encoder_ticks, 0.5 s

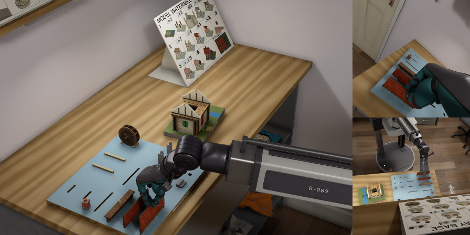R joints -2 95 41 -12 -60 21, 678 2 936, -1 0 -100, 96 -28 -1, 0, tips 15 39 122, 23 54 121, 7 54 123, -8 28 66, -17 31 57. Torso joints 592. Base. Camera 336 1049 1954, 20 -80 -56, -97 -24 -2
2026,3128,41,1908,1363,2284,0,15,39,122,23,54,121,7,54,123,-8,28,66,-17,31,57,592,0,0,2048

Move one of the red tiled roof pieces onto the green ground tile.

2042,3146,39,1914,1369,2266,0,17,57,115,21,48,118,5,46,118,-8,29,63,-16,31,57,592,0,0,2048
